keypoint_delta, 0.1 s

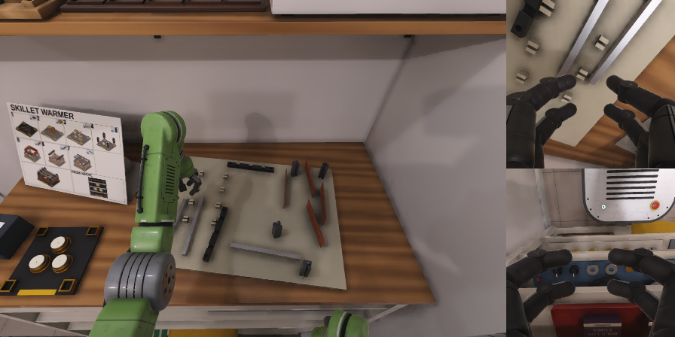R 190 827 63, 0 100 0, -100 0 0, 34, tips 19 -25 130, 18 25 131, -18 25 131, -18 -25 130. L -217 595 434, -7 100 7, -92 -4 -40, 31, tips 18 24 147, 18 -23 147, -18 -24 147, -18 24 147. Base. Head 0 49. Camera 1595, 0 75 66, 100 0 0

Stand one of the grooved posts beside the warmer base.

R500500500500500500500500500t500500500i500500500m500500500r500500500 L555500492505500511500500500t500500500i500500500m500500500r500500500 B500500500 E499500
